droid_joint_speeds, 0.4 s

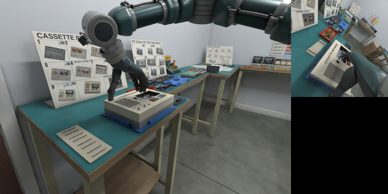R joints 109 9 -113 86 94 -106 155, 540 -25 95, 2 0 -100, 9 -100 0, 96, tips 15 -20 118, 21 113 120, 4 114 121, -13 114 117, -29 111 97. Torso joints 555. Base. Camera 180 279 253, 62 -70 -34, -74 -67 3

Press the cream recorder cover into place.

[-0.03, 0.00, 0.01, 0.00, -0.01, 0.03, 0.02, 0.00, 0.000, 0.000, 0.000, 0.000, 0.000, 0.000, 0.000, 0.000, 0.000, 0.000, 0.000, 0.000, 0.000, 0.000, 0.000, 0.000, 0.000, 0.000, 0.000]
